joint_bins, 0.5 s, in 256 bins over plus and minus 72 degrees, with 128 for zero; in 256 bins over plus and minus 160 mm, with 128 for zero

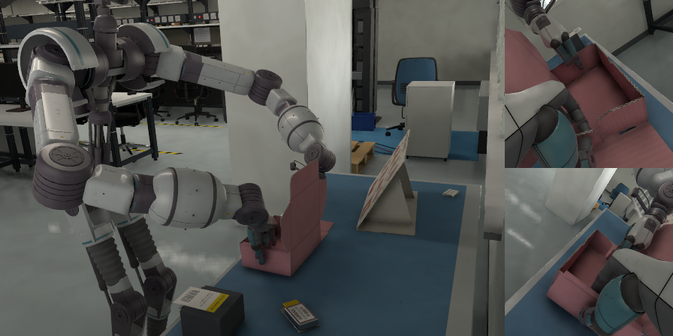R joints 70 43 -86 90 102 -47 -62, 610 -91 52, 1 4 -100, -5 100 4, 0, tips 24 46 152, 25 70 153, 8 58 78. L joints 78 42 -97 82 113 -44 -68, 650 142 35, -1 0 -100, -1 100 0, 0, tips 22 -46 133, 28 -64 135, 9 -56 79. Torso joints 548. Base. Camera 1150 -1190 714, -43 85 -30, 90 44 -6

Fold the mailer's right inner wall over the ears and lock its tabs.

125 127 130 125 130 129 123 0 127 117 133 126 139 133 128 128 128 128 128 128 128 128 128 128 0 128 128 128 128 128 128 128 128 128 128 128 128 128
